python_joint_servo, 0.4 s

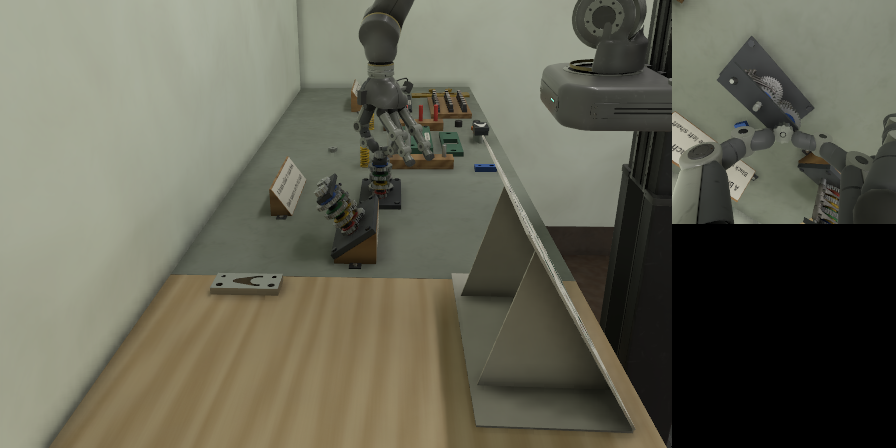R joints 23 34 12 120 -23 32 -145, 507 -99 126, 0 0 -100, -73 68 0, 19, tips 0 -24 159, 30 124 157, 0 19 161, -30 125 157. Torso joints 867. Base. Camera 411 1360 552, 13 -91 -38, -99 -13 -3
arm.servo_j([0.395, 0.586, 0.205, 2.098, -0.396, 0.552, -2.527])
arm.gripper.move(0.019)
arm.move_thumb(0.000, -0.024, 0.159)
arm.move_index(0.030, 0.124, 0.157)
arm.move_middle(0.000, 0.019, 0.161)
arm.move_ring(-0.030, 0.125, 0.157)
torso.move(0.867)
base.move(0.000, 0.000, 0.000)

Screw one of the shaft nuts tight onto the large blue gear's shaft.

arm.servo_j([0.261, 0.577, 0.053, 2.094, -0.212, 0.547, -2.070])
arm.gripper.move(0.004)
arm.move_thumb(0.000, -0.007, 0.149)
arm.move_index(0.030, 0.116, 0.164)
arm.move_middle(0.000, -0.006, 0.144)
arm.move_ring(-0.030, 0.115, 0.164)
torso.move(0.866)
